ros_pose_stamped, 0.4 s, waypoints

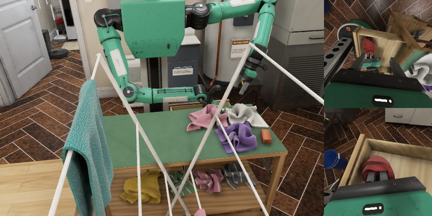R 259 344 714, -26 62 -74, 92 39 0, 10. L 307 430 875, 0 -35 -94, 100 -1 0, 74. Base. Camera 1498 -81 1531, -85 7 -53, 10 99 -4
right_pose: {position: {x: 0.2592, y: 0.3436, z: 0.7140}, orientation: {x: -0.517, y: -0.776, z: -0.201, w: 0.300}}
right_gripper: {position: 0.0103}
left_pose: {position: {x: 0.3068, y: 0.4298, z: 0.8747}, orientation: {x: 0.699, y: 0.692, z: -0.126, w: 0.127}}
left_gripper: {position: 0.0741}
base: {forward: 0.0000, left: 0.0000, turn_left: 0.000}

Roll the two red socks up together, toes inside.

right_pose: {position: {x: 0.2607, y: 0.3400, z: 0.7130}, orientation: {x: -0.524, y: -0.766, z: -0.212, w: 0.307}}
left_pose: {position: {x: 0.2984, y: 0.4189, z: 0.8554}, orientation: {x: 0.688, y: 0.703, z: -0.134, w: 0.122}}
left_gripper: {position: 0.0701}
